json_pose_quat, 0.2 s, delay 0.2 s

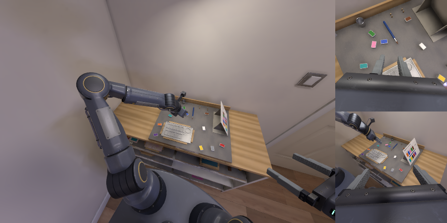R 290 -250 347, 59 64 -50, 73 -68 0, 110. L 527 152 143, 53 -23 -82, -40 -92 0, 32. Base. Camera 42 34 714, 60 28 -75, 43 -90 0
{"right": {"position": [0.290, -0.250, 0.347], "rotation": [0.202, -0.794, -0.346, -0.458], "gripper": 0.110}, "left": {"position": [0.527, 0.152, 0.143], "rotation": [0.061, 0.933, -0.196, 0.296], "gripper": 0.032}, "base": [0.000, 0.000, 0.000]}

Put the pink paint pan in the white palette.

{"right": {"position": [0.290, -0.251, 0.347]}, "left": {"position": [0.551, 0.159, 0.135], "rotation": [0.056, 0.934, -0.202, 0.291]}}
